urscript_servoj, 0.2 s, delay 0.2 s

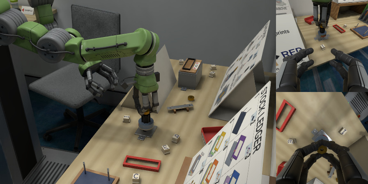R joints -3 33 26 44 134 128 4, 640 -167 92, 0 0 -100, -69 73 0, 0, tips 19 -4 146, 18 7 146, -18 5 146, -18 -6 146. L joints -42 -23 22 109 147 64 -90, 463 -76 105, 73 -37 -58, -46 -89 0, 46, tips 18 31 147, 18 -31 147, -18 -31 147, -18 31 147. Torso joints 729. Base. Camera 900 -1093 741, -25 82 -51, 96 28 -3
servoj([-0.0559, 0.5703, 0.4485, 0.7643, 2.3430, 2.2344, 0.0725]) # right
rq_move(255) # right
set_thumb([0.019, -0.004, 0.146]) # right
set_index([0.018, 0.007, 0.146]) # right
set_middle([-0.018, 0.005, 0.146]) # right
set_ring([-0.018, -0.006, 0.146]) # right
servoj([-0.7381, -0.4066, 0.3798, 1.9073, 2.5725, 1.1208, -1.5676]) # left
rq_move(162) # left
set_thumb([0.018, 0.031, 0.147]) # left
set_index([0.018, -0.031, 0.147]) # left
set_middle([-0.018, -0.031, 0.147]) # left
set_ring([-0.018, 0.031, 0.147]) # left
set_torso([0.729])
set_base([0.000, 0.000, 0.0000])

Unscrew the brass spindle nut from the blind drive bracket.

servoj([-0.0574, 0.5340, 0.5597, 0.6611, 2.3685, 2.1891, -0.8154]) # right
set_thumb([0.019, 0.005, 0.141]) # right
set_index([0.018, -0.010, 0.138]) # right
set_middle([-0.018, -0.010, 0.138]) # right
set_ring([-0.018, 0.010, 0.138]) # right
servoj([-0.7389, -0.4072, 0.3797, 1.9079, 2.5714, 1.1208, -1.5667]) # left
set_index([0.018, -0.030, 0.147]) # left
set_middle([-0.018, -0.030, 0.147]) # left
set_ring([-0.018, 0.030, 0.147]) # left
set_base([0.000, 0.000, -0.0001])
